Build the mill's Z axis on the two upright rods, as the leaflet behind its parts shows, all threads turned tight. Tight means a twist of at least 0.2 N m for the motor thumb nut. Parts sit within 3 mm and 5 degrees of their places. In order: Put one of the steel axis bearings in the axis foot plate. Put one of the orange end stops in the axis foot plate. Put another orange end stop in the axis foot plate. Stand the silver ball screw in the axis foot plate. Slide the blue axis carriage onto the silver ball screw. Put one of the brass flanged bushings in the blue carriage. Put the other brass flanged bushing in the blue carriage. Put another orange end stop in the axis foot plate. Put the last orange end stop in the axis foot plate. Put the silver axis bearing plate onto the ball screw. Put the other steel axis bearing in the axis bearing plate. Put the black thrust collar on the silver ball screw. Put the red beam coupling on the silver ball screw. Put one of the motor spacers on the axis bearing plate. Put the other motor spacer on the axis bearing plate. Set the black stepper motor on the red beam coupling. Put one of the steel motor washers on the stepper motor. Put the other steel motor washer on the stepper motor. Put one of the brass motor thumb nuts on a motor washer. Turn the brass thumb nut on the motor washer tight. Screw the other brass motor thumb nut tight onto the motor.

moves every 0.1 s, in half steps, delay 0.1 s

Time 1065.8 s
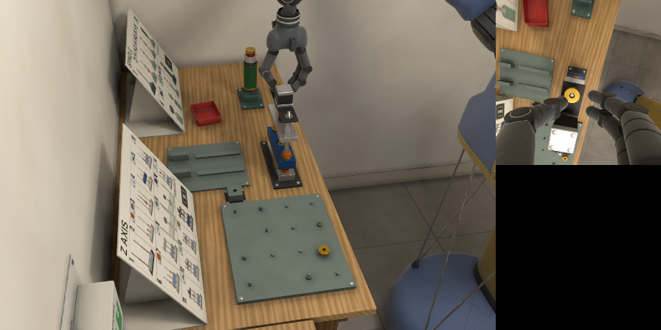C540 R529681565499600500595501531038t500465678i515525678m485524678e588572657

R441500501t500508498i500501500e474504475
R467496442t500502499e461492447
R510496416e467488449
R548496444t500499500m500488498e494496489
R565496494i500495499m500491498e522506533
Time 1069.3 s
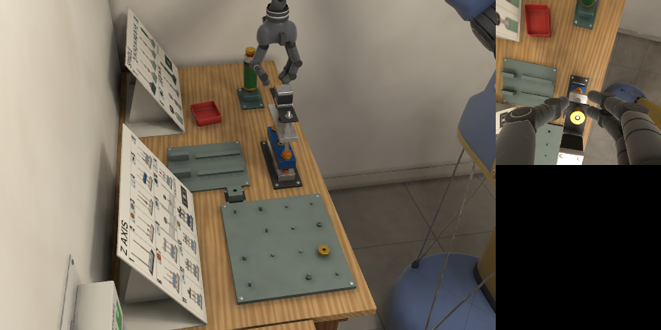C540 R521682569501600500595499530032t500474677i515525678m485531679e584572652

R549496441t500499500m500490498e493496490
R560496487498498501500i500496499m500493498e516506525
R524498519498486501500i500494499m500498500e517510530
R482500526497470500500i500498500e506508515
R474500515499456498500
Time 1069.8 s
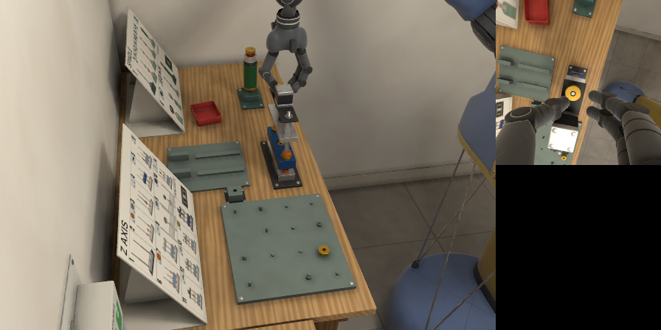C540 R528682562499600500593501537031t500472677i515526678m485525678e584572653

R490498503500450500500
R500496497501466502500
hold
hold
Rt500504500i500496500m500496500
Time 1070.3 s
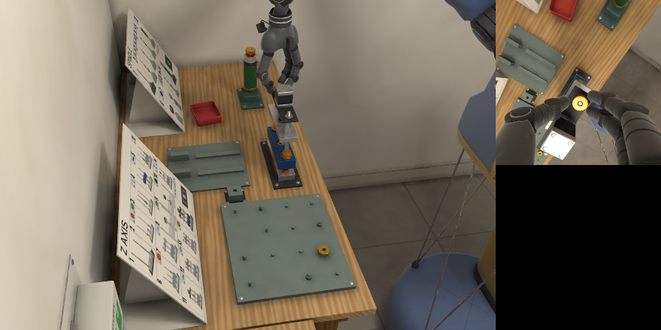C540 R525682563500600500579500561030t500473677i515525678m485525678e584571652

Rt500512500i500488500m500488500
R503496498t500512500m500488500
Rt500503499i500497499m500497499
Rt500511494i500493496m500492495
Rt500521489i500485493m500485492
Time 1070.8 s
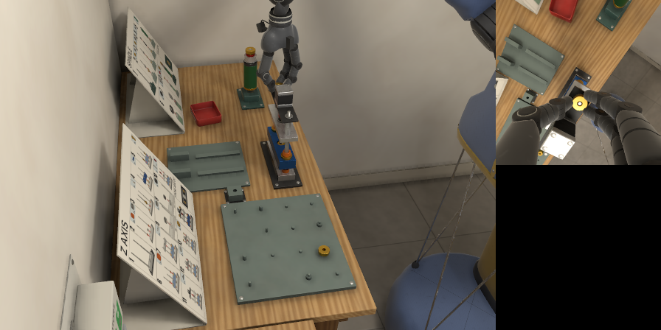C540 R525682563500600500579500561018t500479677i515519678m485519679e584571652

R503496498500504500500t500524488i500482492m500482492
R503494498500530500500t500524489m500482493
R503494498500560500500e496510505
R503494498500576500500m500482493
R503494498500578500500
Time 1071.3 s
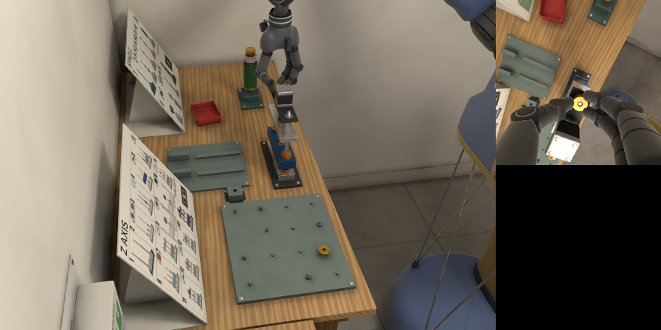C540 R525683563500600500593500537014t500481675i515517677m485518677e584572653

R503494498502578499500e495512506
R505494496502574499500
R505494496500548500500
hold
hold
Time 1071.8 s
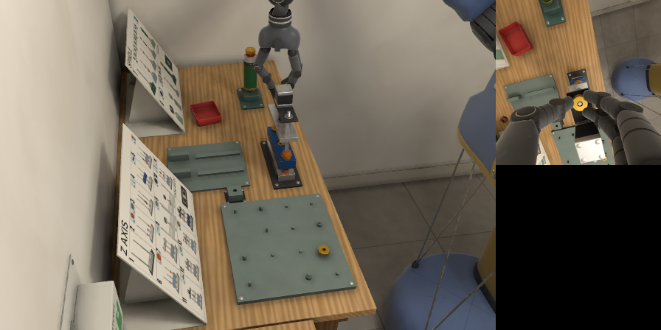C540 R525683564500600500599500483014t500481676i515517677m485518677e583575654

R504494495
Rt500518493i500488496m500486495
Rt500506498i500496499m500495499
Rt500499500i500501500m500501500
Rt500498500i500502500m500502500
Rt500498499i500503499m500503499
Rt500498499i500502499m500503499
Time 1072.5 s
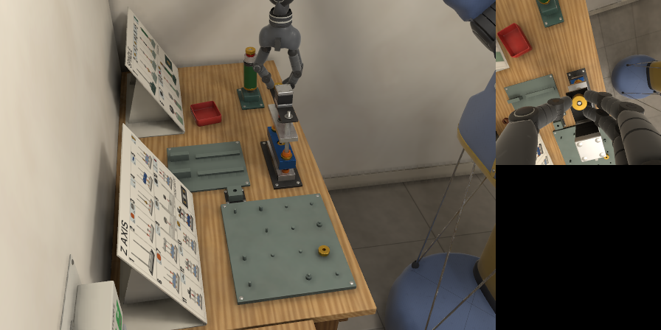C540 R525682563500600500598500483021t500477676i515520677m485520677e583574654

Rm500503500
Ri500501500
R502496499500494500500
R503496498500460500500e502494496
R503498498501426502500t500501500
R503496498501438502500
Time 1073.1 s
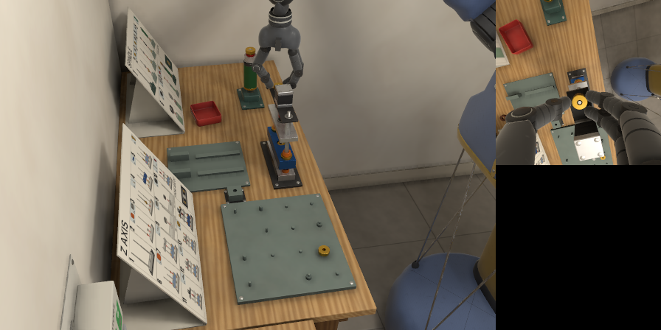C540 R525682563500600500600500502024t500476675i515522677m485522677e584573653

R502498499500472500500t500500501
R502498499t500499501i500502501m500501501
Rt500500501i500500501m500499501
Rt500509501i500491501m500491501
Rt500504499i500497500m500497499
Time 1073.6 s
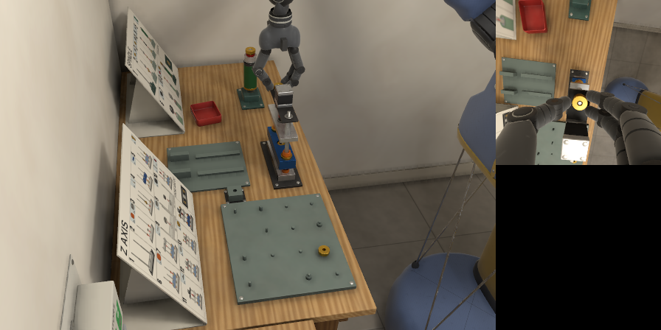C540 R525682563500600500597500522024t500476676i515523678m485522678e584573653

Rt500501500i500499500m500498500
Rt500505498i500497499m500497499
Rt500515495i500488497m500489497
Rt500524490i500481493m500482493
Rt500527488i500479492m500480492
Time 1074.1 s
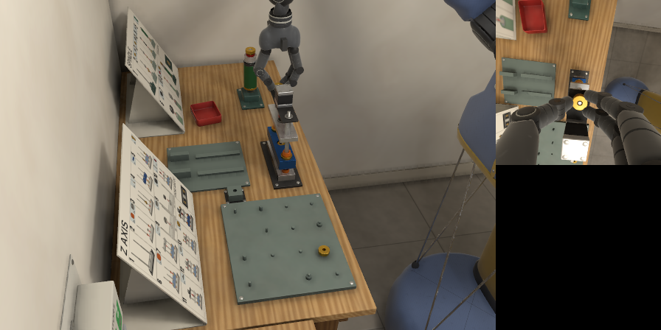C540 R525682563500600500598500522014t500481676i515518678m485517678e584573653

R503496498500502500500t500525489i500481492m500482493
R503496498500518500500
R504496499500540500500t500525488i500480491m500482492e498506504
R504496499500552500500
R503496498500554500500i500481492m500481492
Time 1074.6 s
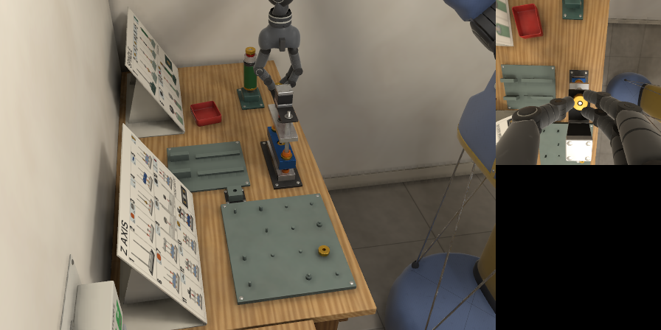C540 R525682563500600500600500504012t500482676i515516678m485516678e583573653

R503496498500538500500
hold
hold
Rt500522490i500485494m500483493
Rt500509497i500493498m500493498
Rt500499500i500501500m500501500
